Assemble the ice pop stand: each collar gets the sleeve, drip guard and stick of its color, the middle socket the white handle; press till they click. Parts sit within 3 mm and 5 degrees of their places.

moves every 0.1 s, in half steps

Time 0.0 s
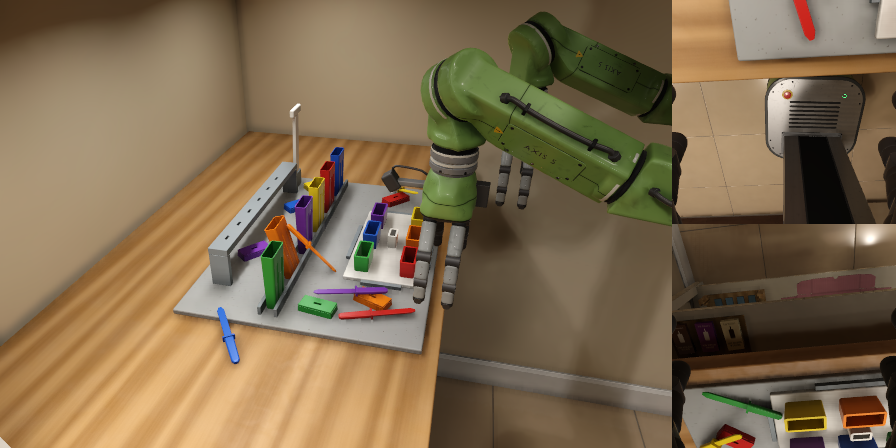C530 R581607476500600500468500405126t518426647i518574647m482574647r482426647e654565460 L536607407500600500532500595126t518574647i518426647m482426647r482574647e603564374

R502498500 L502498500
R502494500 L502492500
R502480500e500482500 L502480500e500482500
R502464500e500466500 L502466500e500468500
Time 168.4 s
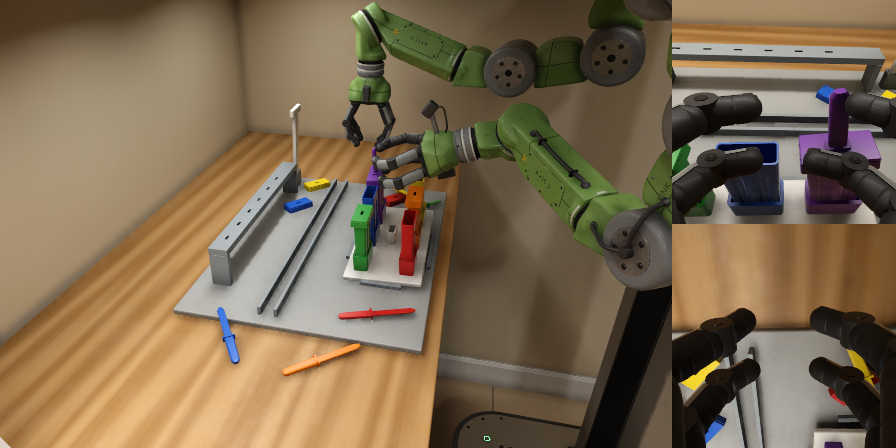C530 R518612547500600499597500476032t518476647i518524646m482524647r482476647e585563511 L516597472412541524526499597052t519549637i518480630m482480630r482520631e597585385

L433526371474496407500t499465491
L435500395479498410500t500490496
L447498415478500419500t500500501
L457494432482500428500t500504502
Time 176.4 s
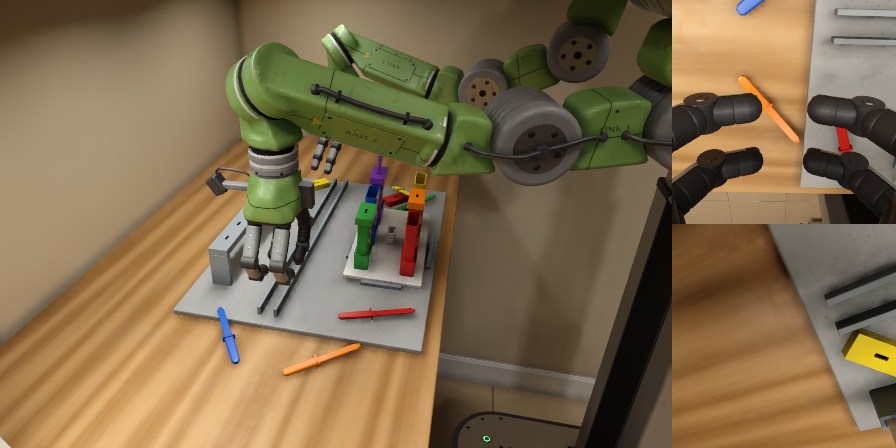C530 R507619544506600507443510418126t518399627i518602629m482603628r482398629e574572512 L480604401500600500525500597024t518520631i518480630m482480630r482520631e557556400

R536414488495426495500
R534416478493416495500
R528426467492412493500
R514448450492412493500
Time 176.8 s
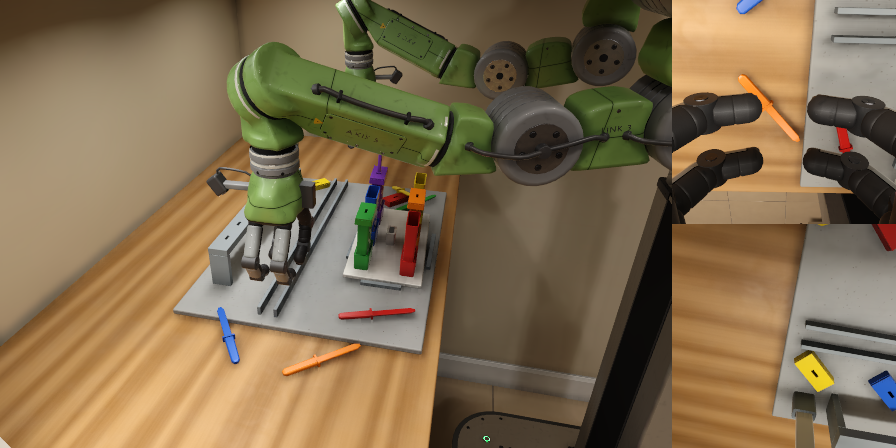C530 R514603538505600506503506400126t518399627i518602629m482603628r482398629e579563509 L481604400500600500525500597024t518520631i518480630m482480630r482520631e556556400

R500468434493412495500
R491486428493414495500
R485494430493414495500
R485498430493414497500
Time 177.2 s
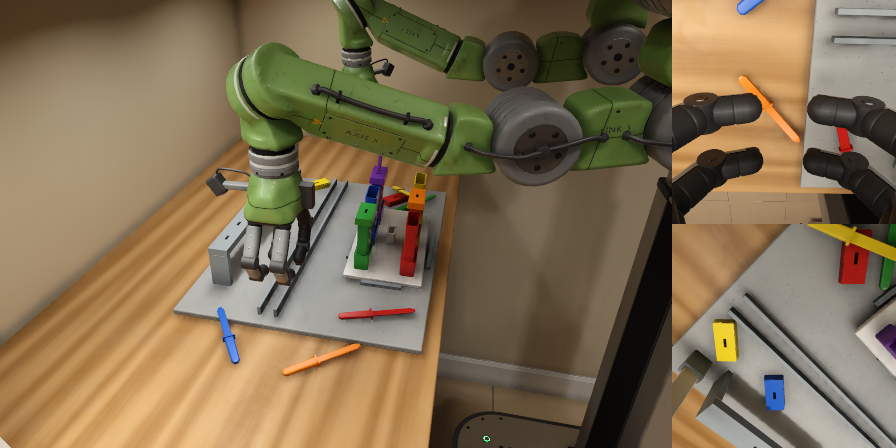C530 R511600523505600505563501423126t518399627i518602629m482603628r482398629e581558504 L481604400500600500525500597024t518520631i518480630m482480630r482520631e556556400

R485498432494414499500
R485500432494414499500
R485498432494416499500
R485498432496414499500
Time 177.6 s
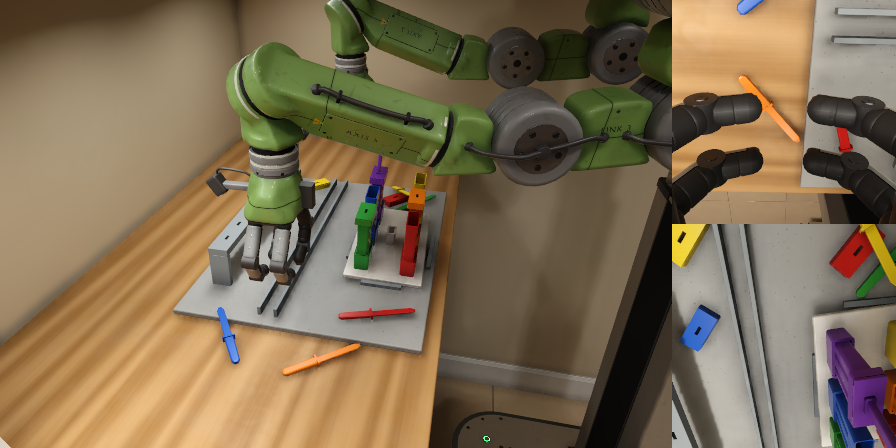C530 R507600508503600503597498477126t518399627i518602629m482603628r482398629e580555499 L481604400500600500525500597024t518520631i518480630m482480630r482520631e556556400

R485498432496414499500
R485500430496414499500
R484498428494414501500
R484498426494414501500
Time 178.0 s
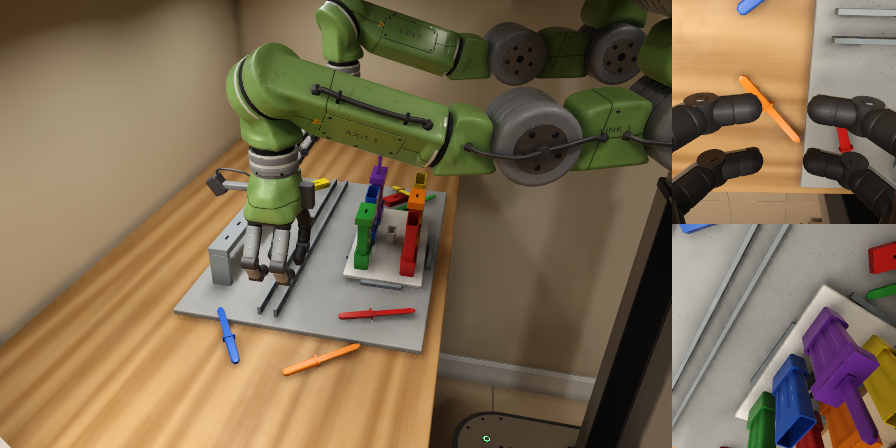C530 R503600492502600502591497542126t518399627i518602629m482603628r482398629e578552494 L480604400500600500525500597024t518520631i518480630m482480630r482520631e556556400

R484500424496416501500
R483510422496416501500
R484526426496416501500
R488560445497422503500
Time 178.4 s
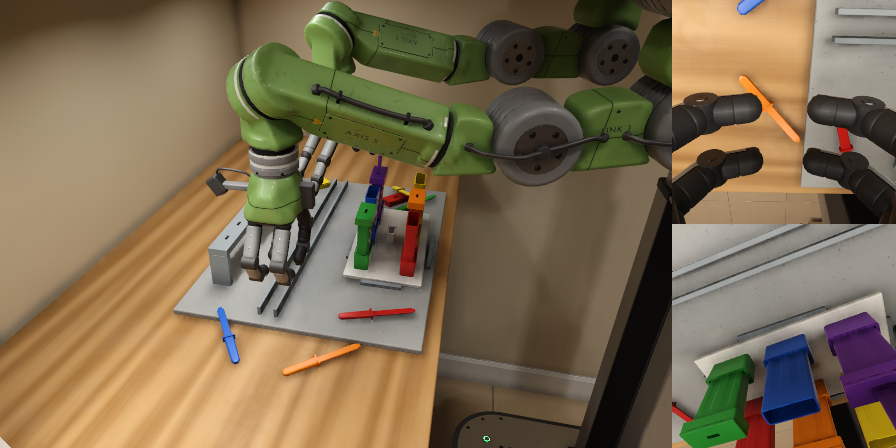C530 R499604475501600501547498588126t518399627i518602629m482603628r482398629e574550489 L481604400500600500525500597024t518520631i518480630m482480630r482520631e557556400

R493590469497432503500
R500602490497460503500
R502596502498488502500
R503578505
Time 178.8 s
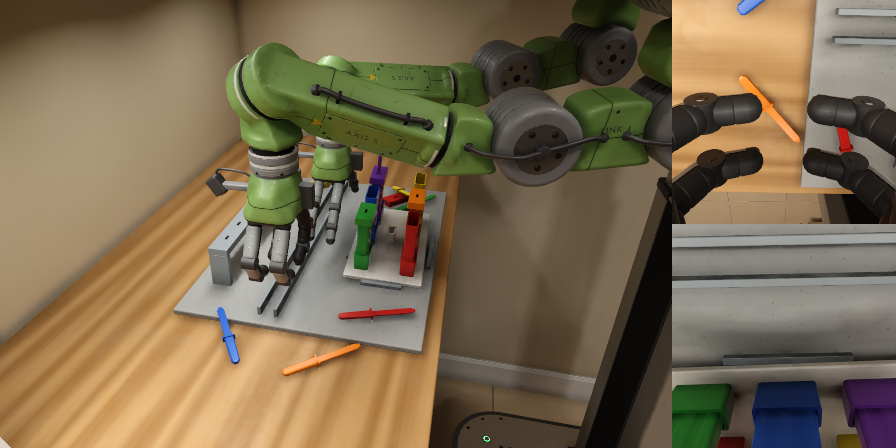C530 R498625473501600501524499597126t518399627i518602629m482603628r482398629e574559487 L481604400500600500525500597024t518520631i518480630m482480630r482520631e557556400

R503556503
R504530501
hold
hold
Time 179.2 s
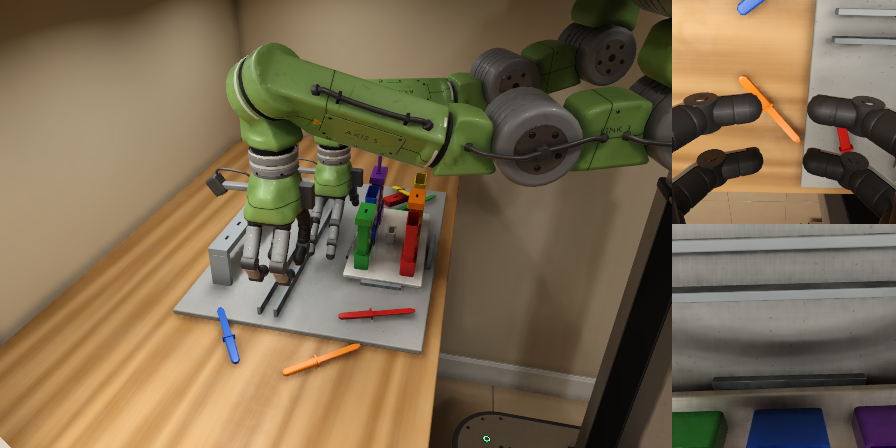C530 R498631473500600500524499597126t518399627i518602629m482603628r482398629e574562487 L481604400500600500525500597024t518520631i518480630m482480630r482520631e557556400

hold
hold
hold
R503500503
R503498503
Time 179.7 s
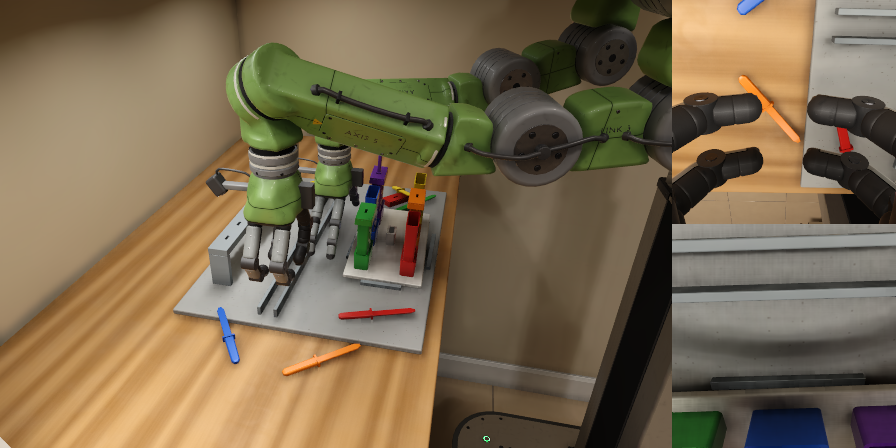C530 R498631473500600500525499597126t518399627i518602629m482603628r482398629e574562487 L481604400500600500525500597024t518520631i518480630m482480630r482520631e556556400

R503498503
hold
hold
hold
R504512499
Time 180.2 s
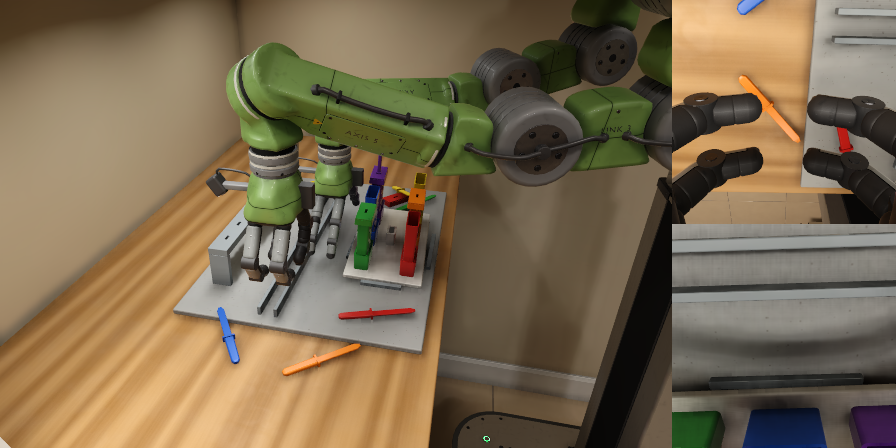C530 R498631473500600500525500597126t518399627i518602629m482603628r482398629e574562487 L481604400500600500525500597024t518520631i518480630m482480630r482520631e557556400

R506524499498498500500
R508522500
R510516500
R512510499
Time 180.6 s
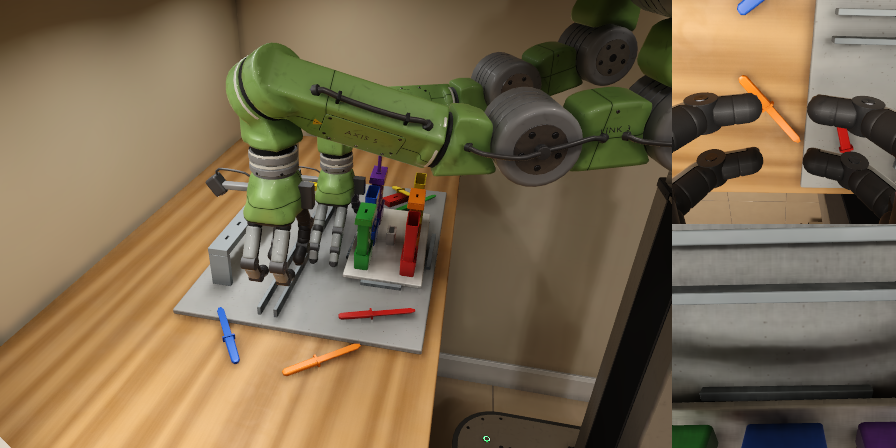C530 R500636473500600500524500597126t518399627i518602629m482603628r482398629e575564488 L480604400500600500525500597024t518520631i518480630m482480630r482520631e557556400

R512502499
R510498500
R513500501
R511500502
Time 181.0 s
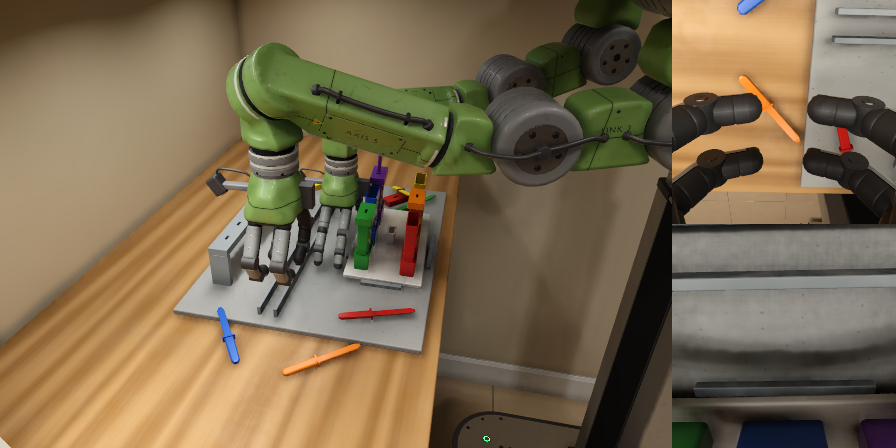C530 R502636473500600500524500597126t518399627i518602629m482603628r482398629e577565488 L481604400500600500525500597024t518520631i518480630m482480630r482520631e557556400

R511502502
R511502502500502500500
R510502500
hold
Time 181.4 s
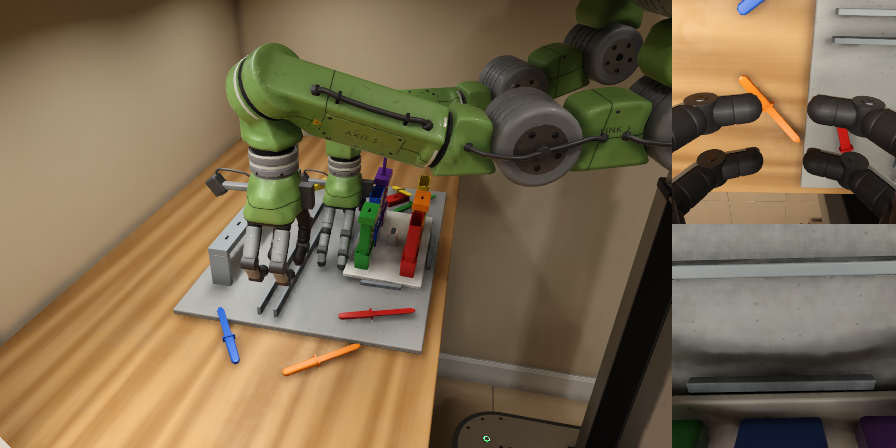C530 R503637473500600500524500597126t518399627i518602629m482603628r482398629e579565488 L480604400500600500525500597024t518520631i518480630m482480630r482520631e556556400

hold
R502498502
Rm500499500
hold
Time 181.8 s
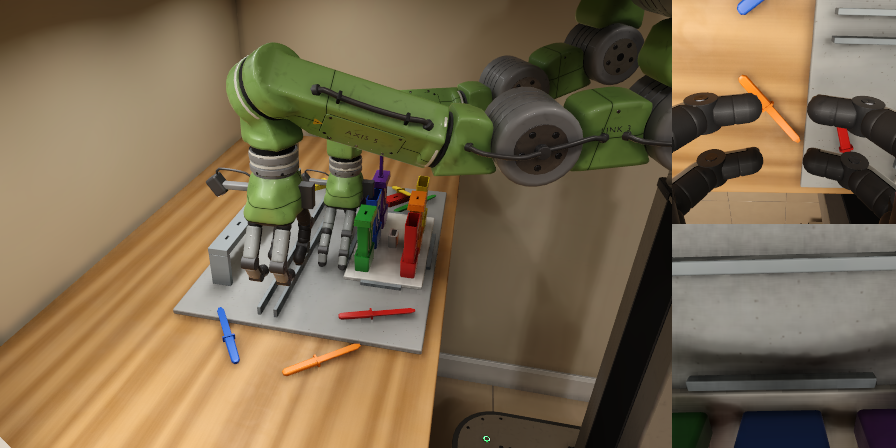C530 R503637473500600500524500597126t518399627i518602629m482602628r482398629e579566488 L481604400500600500525500597024t518520631i518480630m482480630r482520631e556556400

hold
Rm500502499
Rm500503498
hold
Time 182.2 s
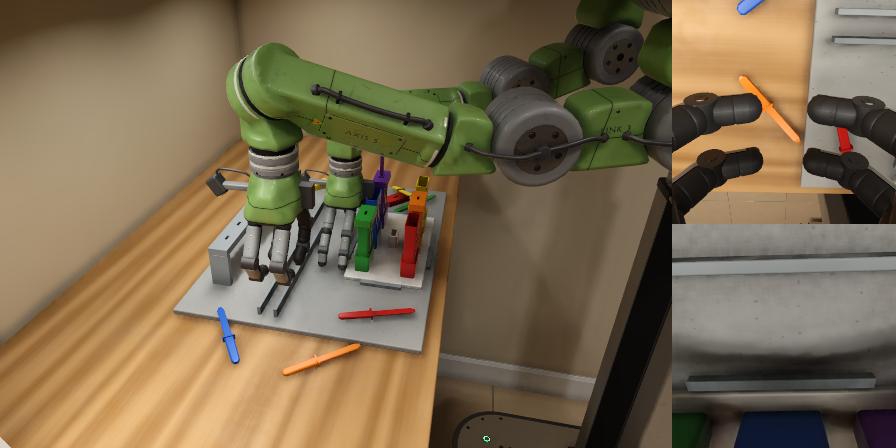C530 R503637473500600500524500597126t518399627i518602629m482602629r482398629e579566488 L481604400500600500525500597024t518520631i518480630m482480630r482520631e556556400

hold
R497494503
R489488504
R484468510500498500500
R483444518498496500500
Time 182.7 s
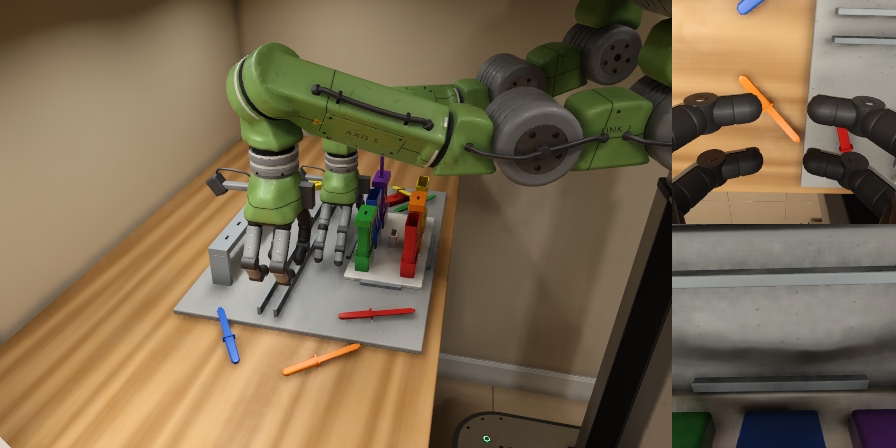C530 R501634474500600500524500597126t518399627i518602629m482602629r482398629e577564488 L481604400500600500525500597024t518520631i518480630m482480630r482520631e556556400

R488444537496488501500
R491462561494478499500
R492478577494472499500
R489484582492472500500
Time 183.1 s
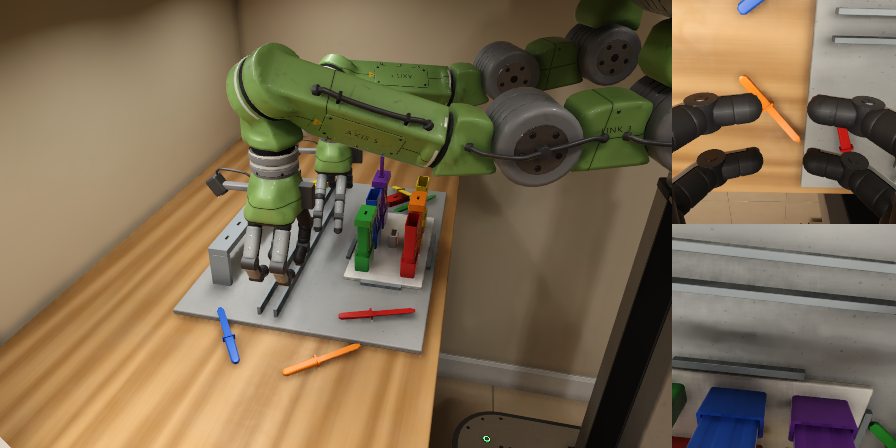C530 R498625485500600496509504599126t518399627i518602629m482602629r482398629e575560493 L481604400500600500525500597024t518520631i518480630m482480630r482520631e556556400

R491486582492472500500
R491484580492470500500
R491484580494470499500
R491484580494472499500
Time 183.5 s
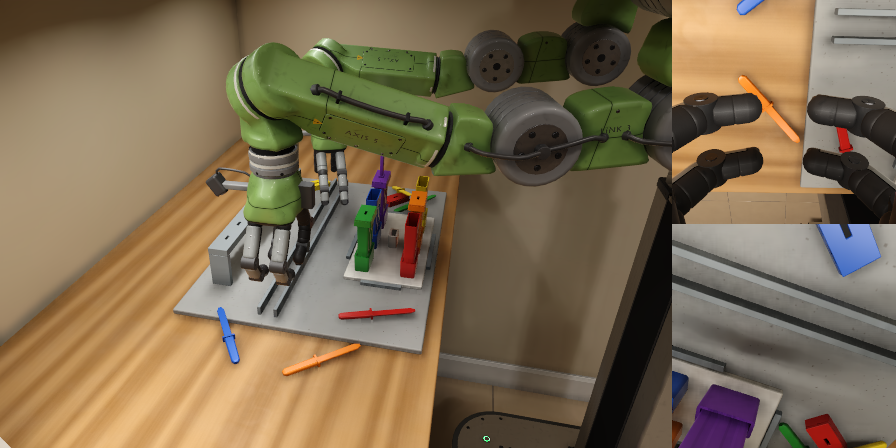C530 R496622503503599489487511599126t518399627i518602629m482602629r482398629e571556500 L481604400500600500525500597024t518520631i518480630m482480630r482520631e556556400

R493490573494474499500
R493500565494476501500
R496512546496482501500
R500524520
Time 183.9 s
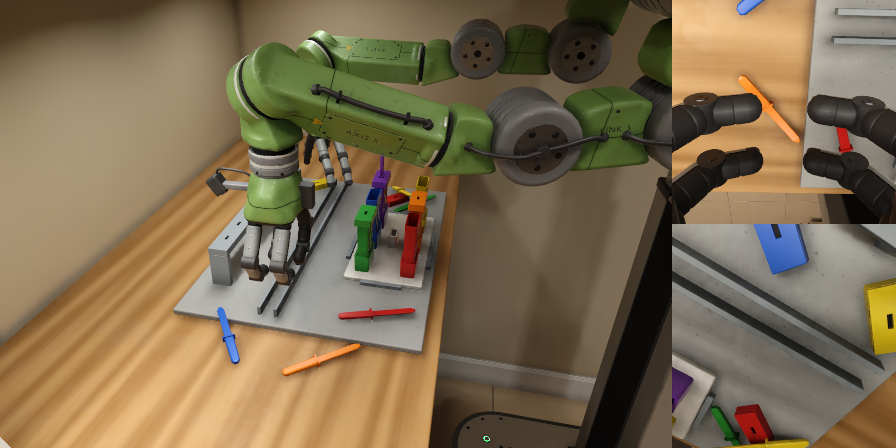C530 R494622517505599485470516594126t518399627i518602629m482602629r482398629e566552507 L481604400500600500525500597024t518520631i518480630m482480630r482520631e557556400

R503520503
R502508500
hold
hold
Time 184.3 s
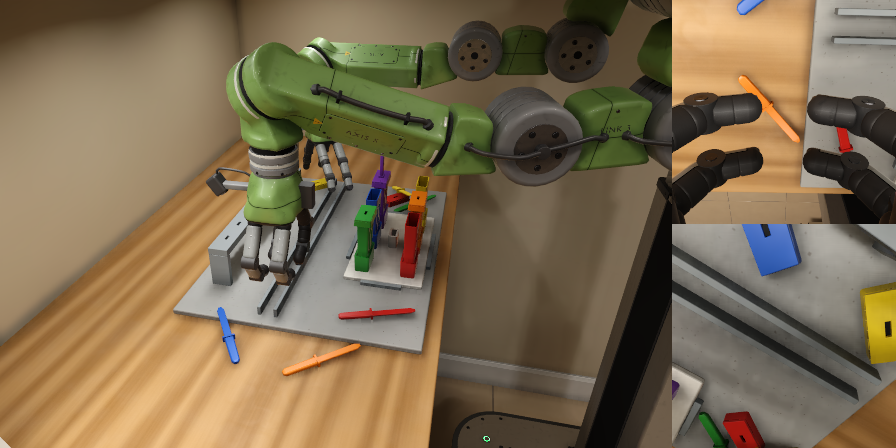C530 R494625517505599485470516594126t518399627i518602629m482602629r482398629e565554508 L481604400500600500525500597024t518520631i518480630m482480630r482520631e557556400

hold
hold
hold
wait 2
R503518495
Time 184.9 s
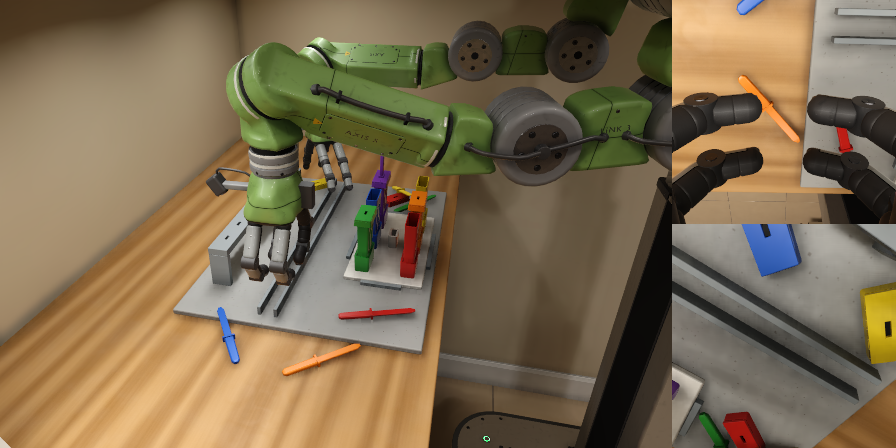C530 R494625517505599485470515594126t518399627i518602629m482602629r482398629e565554508 L481604400500600500525500597024t518520631i518480630m482480630r482520631e557556400

R503536495
R502538498
R500528498
R499516494500506502500
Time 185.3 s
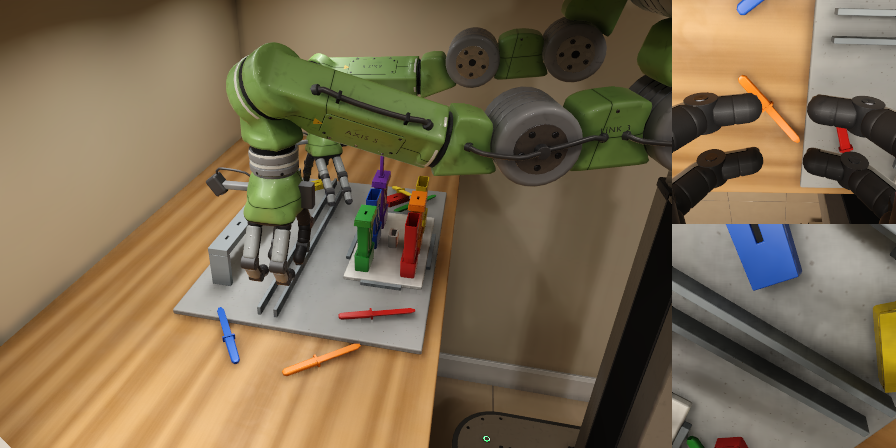C530 R493633516505599485470515594126t518399627i518602629m482602629r482398629e564557508 L480604400500600500525500597024t518520631i518480630m482480630r482520631e557556400

R494504489500512502500
R488498484500518500500
R484496481500524500500
R481498479500528500500
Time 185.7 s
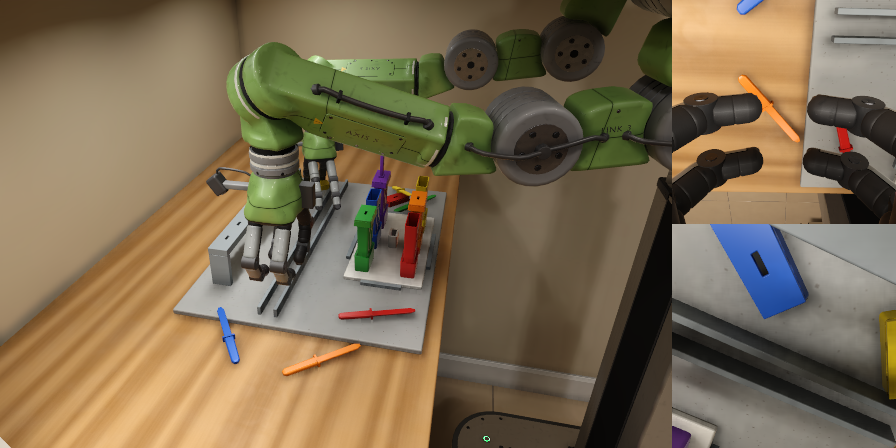C530 R490633513503599485485515598126t518399627i518602629m482602629r482398629e563557506 L481604400500600500525500597024t518520631i518480630m482480630r482520631e557556400

R481500479498528502500
R479498480498528502500
R479498480500528500500
R481498479500526500500
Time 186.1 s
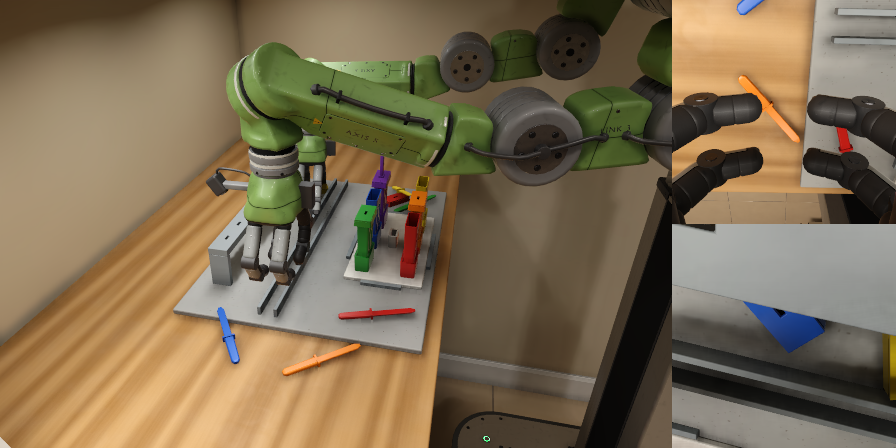C530 R485633508500599485506515599126t518399627i518602629m482603628r482398629e561558505 L481604400500600500525500597024t518520631i518480630m482480630r482520631e557556400

R481498478500522502500
R483498479500520502500
R484498481500520500500
R486498485500516500500
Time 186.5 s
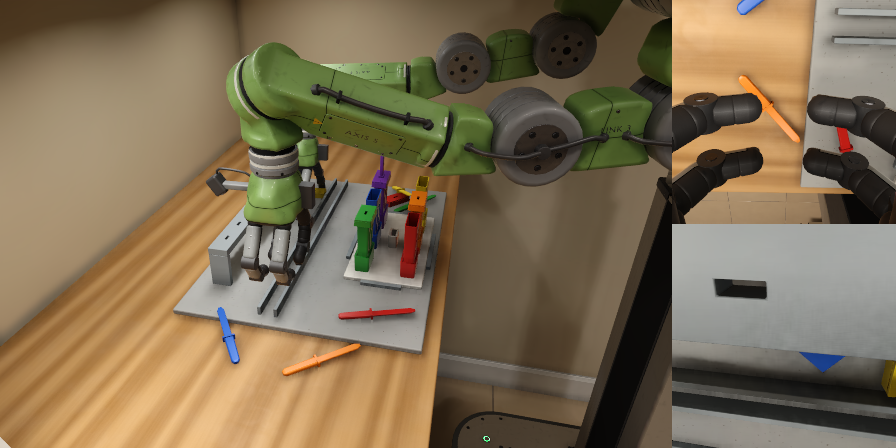C530 R481633504497599485522515596126t518399627i518602629m482603628r482398629e559558503 L481604400500600500525500597024t518520631i518480630m482480630r482520631e557556400

R492498490500512500500
R498494500498508500500
R504486507
R506468509500500502500
